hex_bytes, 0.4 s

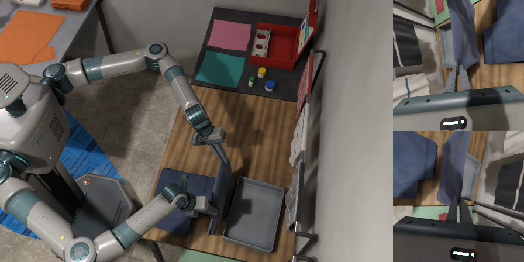R 34 1373 508, 53 84 9, 84 -51 -19, 7. L 87 1372 740, 44 84 -31, -84 51 19, 7. Base. Camera 2436, -2 84 54, 100 2 0

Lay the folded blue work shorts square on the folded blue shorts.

7DE66E8A47168057D9F0B7DE9938A98BC802821F3C800800800
